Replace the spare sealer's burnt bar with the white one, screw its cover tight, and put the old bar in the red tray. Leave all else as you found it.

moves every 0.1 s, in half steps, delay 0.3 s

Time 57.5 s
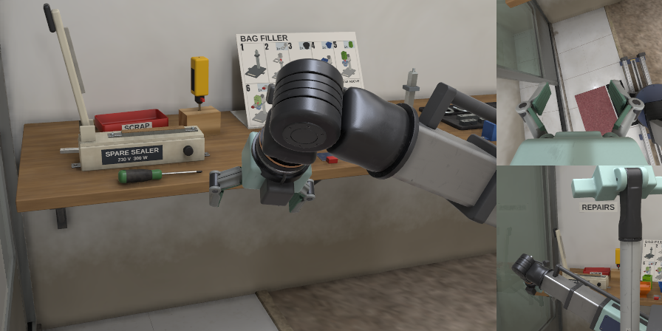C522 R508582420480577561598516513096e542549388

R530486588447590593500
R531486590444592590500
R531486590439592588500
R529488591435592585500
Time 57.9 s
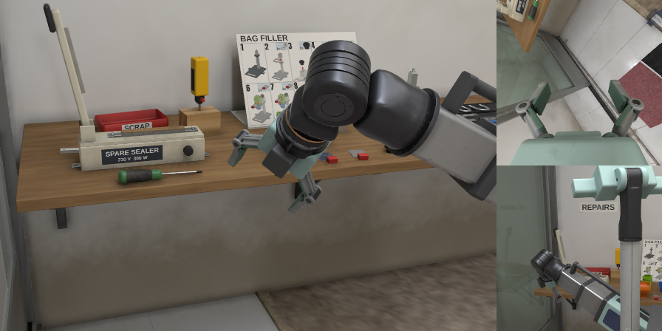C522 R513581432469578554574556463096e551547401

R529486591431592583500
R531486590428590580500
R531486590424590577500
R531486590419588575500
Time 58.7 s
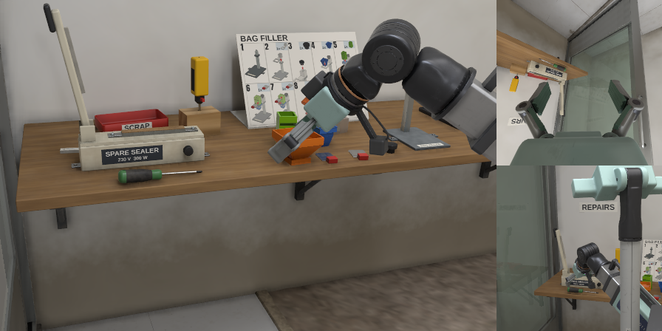C522 R522576463444573538448504415096e574547434

R531486590401580562500
R530486588398576559500
R529486591394574556500
R529486591393572555500
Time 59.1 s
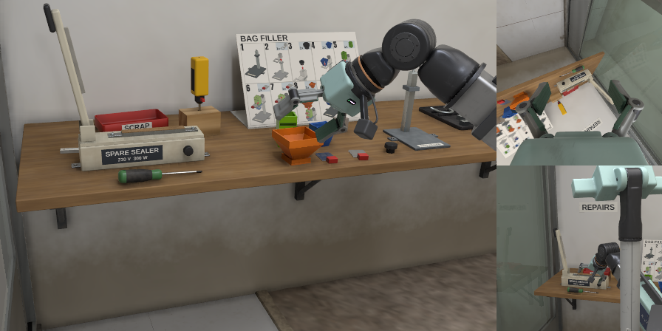C522 R528574478432567530427443463096e584548450

R531484590390570552500
R531484590386566549500
R531484590382562547500
R532486591380560546500
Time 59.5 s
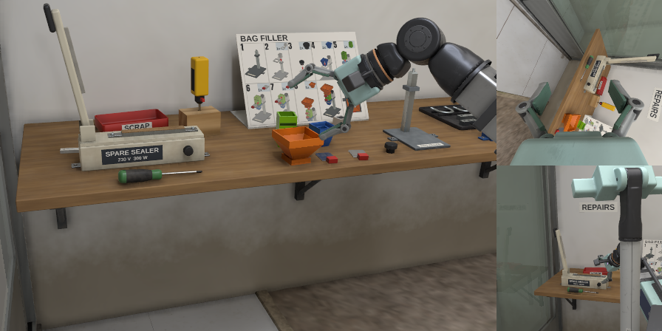C522 R532571494422559522450421536096e593550466

R528486584388552539500
R525488573400544533500
R517492552428530522500
R510496529460516513500
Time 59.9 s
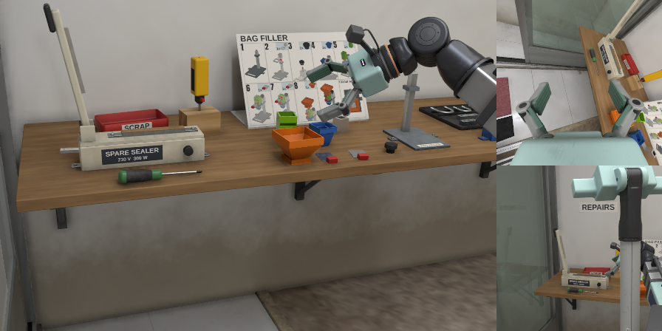C522 R538569509414549514492460591096e600552482

hold
R501500502
hold
hold
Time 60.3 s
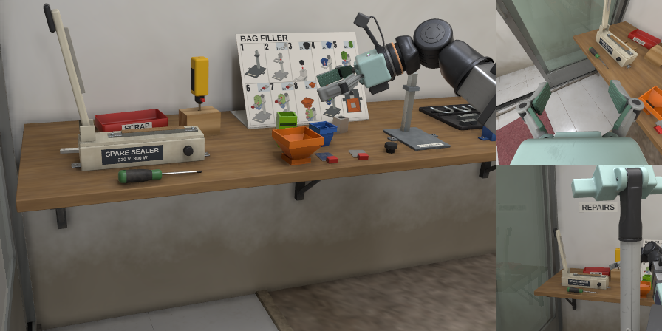C522 R540567517410542510511499599096e605554493

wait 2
R500502500e499500498
Re500500500
hold
Re501496497
Re502496499
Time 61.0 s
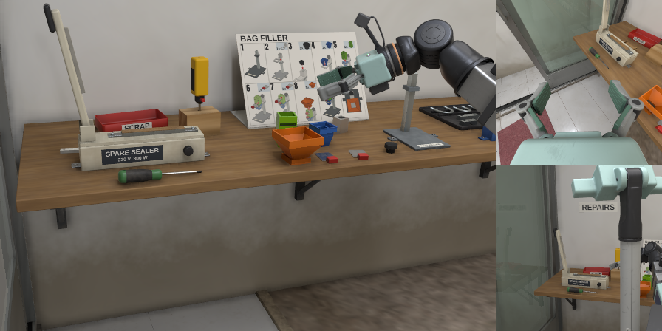C522 R540567518410542510511500599096e605554493

Re500492496
Re501494497
Re501494497
Re501494497
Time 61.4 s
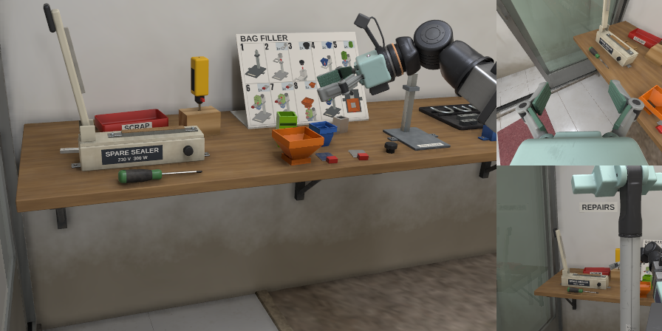C522 R540568518410542510511500599096e605554493

R500502500e501492497
Re501492497
Re501490497
Re503490496
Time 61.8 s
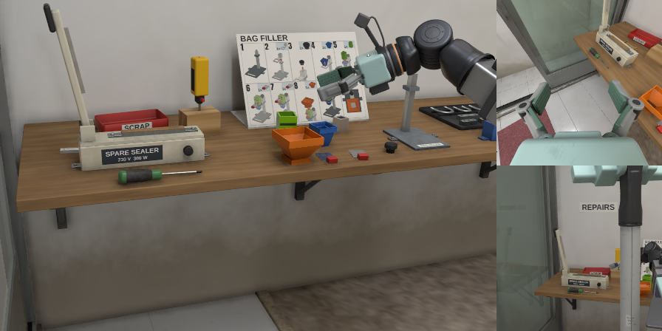C522 R540567518410542510511500599096e605553493

Re501490497
Re501490497
Re501488497
Re501488497
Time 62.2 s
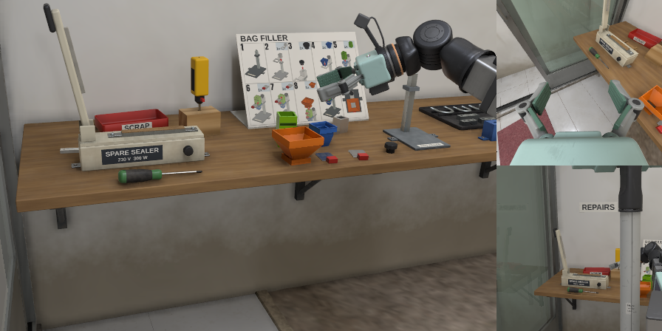C522 R540568518410542510511500599096e606551492

Re501488497
Re501488497
Re501488497
Re501488497
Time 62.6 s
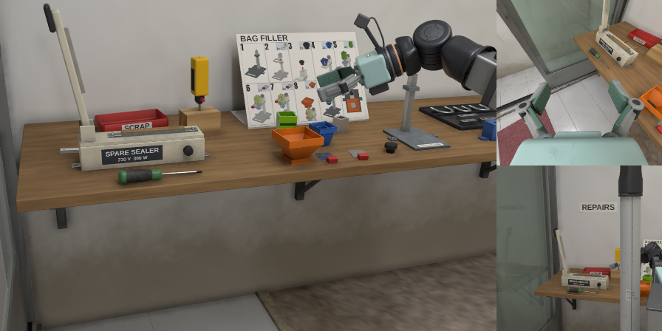C522 R540568518410542510511500599096e606550492

Re501488497
R502500499e501490497
Re501490497
R500498500e500492500
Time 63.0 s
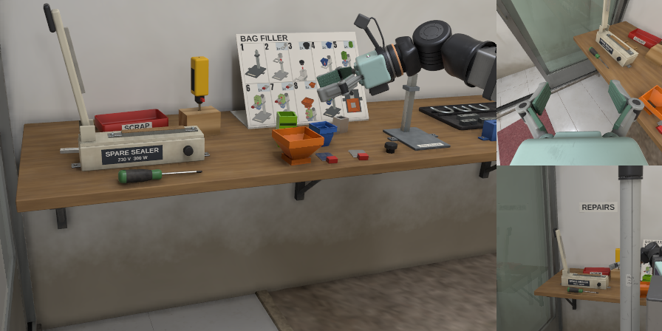C522 R540568518410542510511500599096e606548492

Re500490500
hold
Re500494500
hold
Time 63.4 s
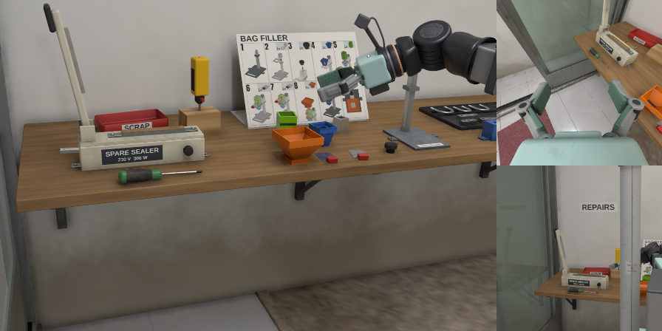C522 R540568517410542510511500599096e606546491

R500498500
hold
hold
B501500500
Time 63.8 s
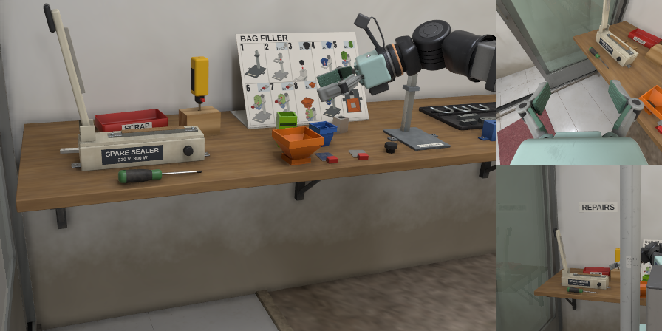C522 R540568518410542510511500599096e606545491

B506500500
B515500500
B526500500
B536500500
B545500500
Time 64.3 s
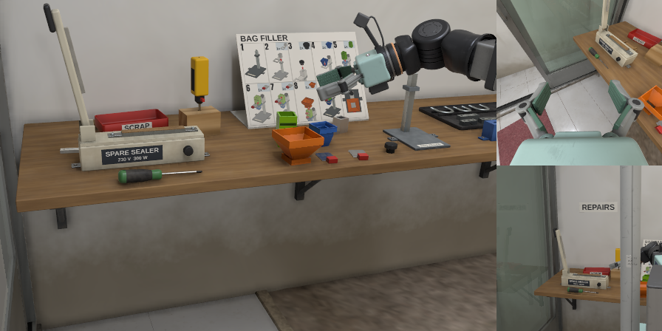C522 R540567519410542510511500599096e606545492

B552500500
B558500500
B563500500
B567500500
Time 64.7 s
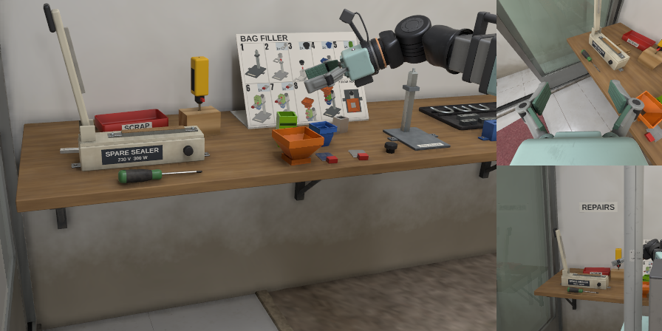C522 R535567534410542510511500599096e601545506

B569500501
B569500501
B567500500
B564500500
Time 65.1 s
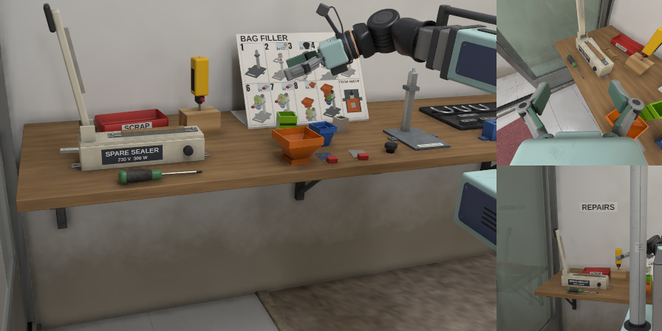C522 R526567561410542510511500599096e593545531

B559500500
B553500500
B545500500
B537500500
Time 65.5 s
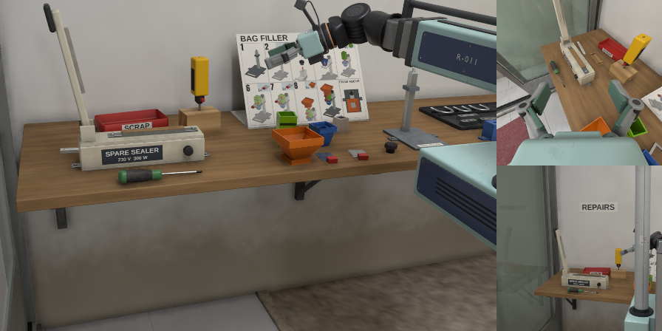C522 R517568588410542510511500599096e584545558

B528500500
B518500500
hold
hold
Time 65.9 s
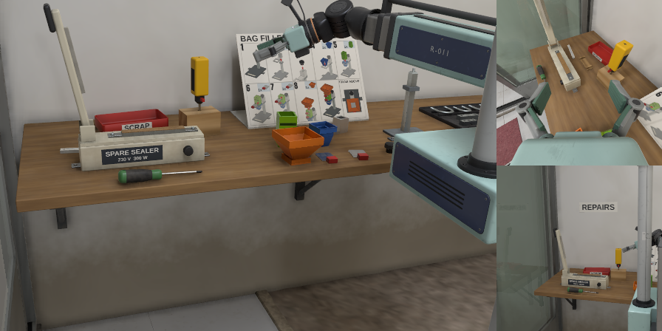C522 R511568605410542510511500599096e577545578

hold
hold
hold
hold
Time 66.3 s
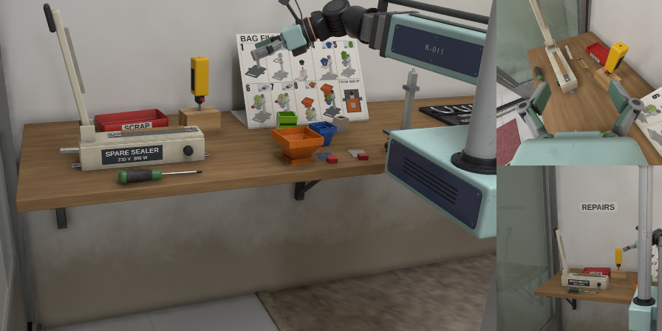C522 R510567608410542510511500599096e576545582

R494510514499496498484
R484524530501490497500
R471542554500480496500
R461558575500472496500
R456566586499468494500
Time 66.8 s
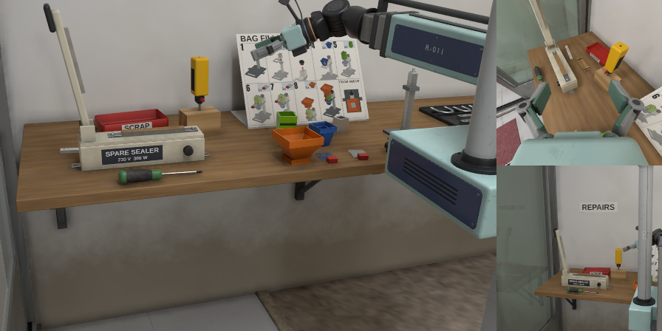C522 R510568608410542510511500599096e576545582

R452572593500466496500
R452570593499466498500
R452572593500466500500
R452570593498466501500
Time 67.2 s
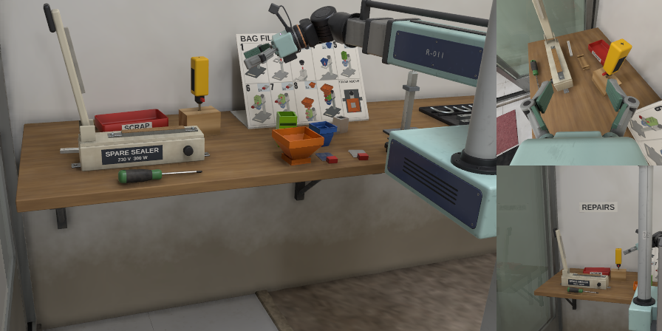C522 R504576619410544497497500600081e569551600

R454570592499466503500
R455568589497468504500
R458564583498470505500
R466550566498476505500
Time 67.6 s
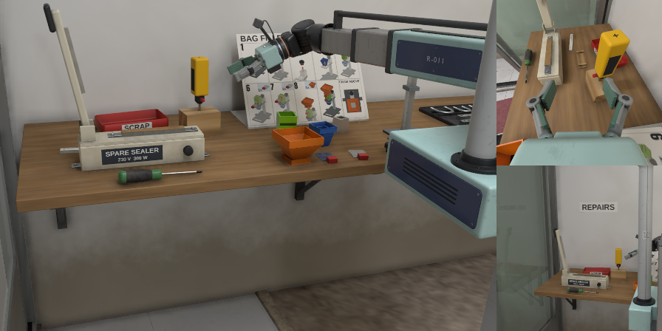C522 R495588635413545479477500597080e558561625

R475536548498482505500
R486520527
hold
hold
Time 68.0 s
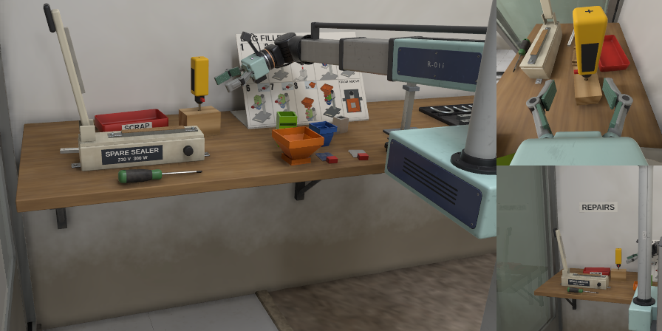C522 R488599649417542463460500591080e548572648

hold
R479502490509498505500
R459506480518494509500
R441508471527490514500
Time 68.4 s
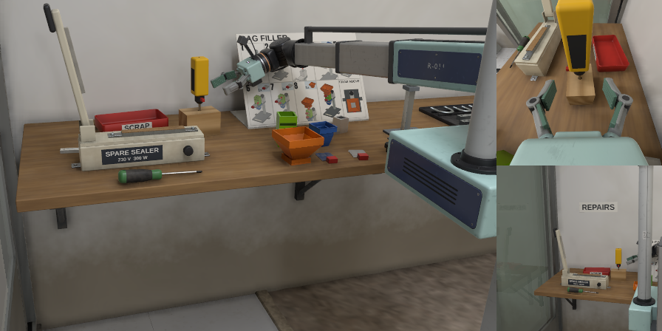C522 R486602652418540459456500590080e545575654

R437510466528490515500
R440508469527490514500
R448508472524492513500
R464504482
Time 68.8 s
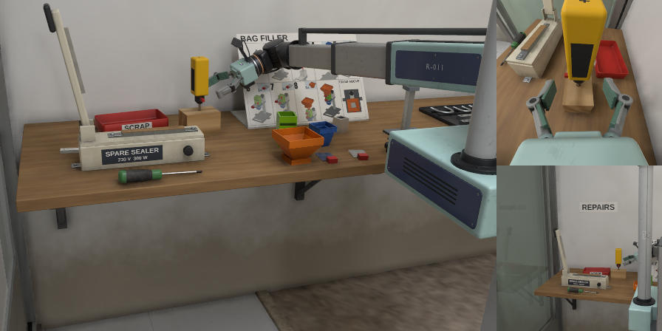C522 R480603649417540461453488587080e541576651

hold
hold
hold
hold
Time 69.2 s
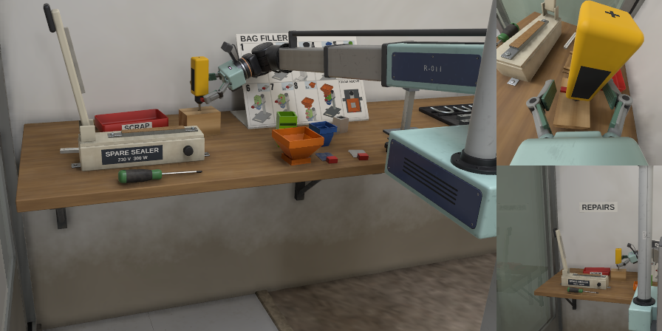C522 R472604645416539462450475583080e534578646

R500500500500500500468
hold
hold
hold
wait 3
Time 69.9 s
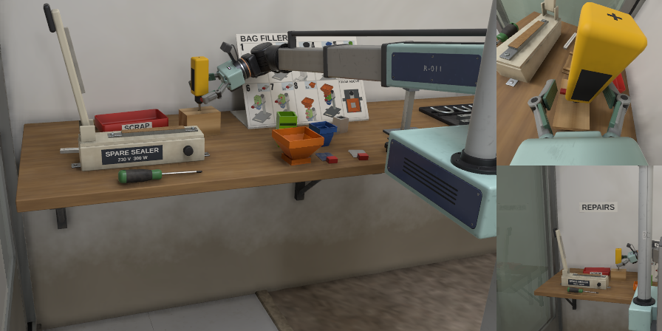C522 R471604644416539462450474583069e533578646

hold
R500502500500500500521
hold
hold
hold
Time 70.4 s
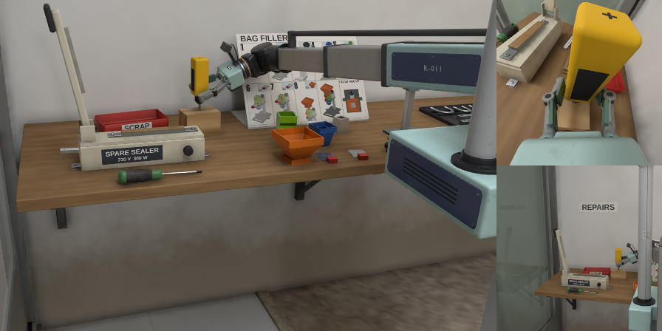C522 R471604644416539462450475583049e533578646

R501490502488504493500
R502472504463510480500
R503464505454512474500
R500474504465510479500
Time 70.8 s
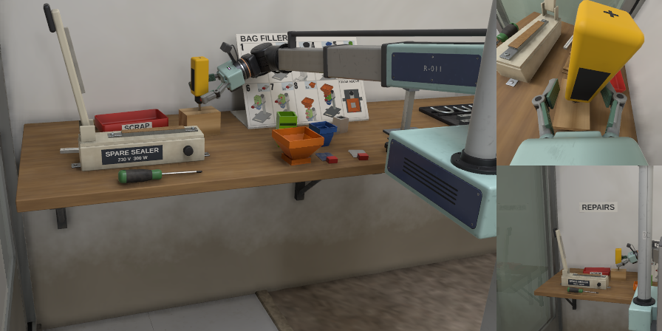C522 R471604644416539462450475583070e533578646

hold
hold
hold
hold
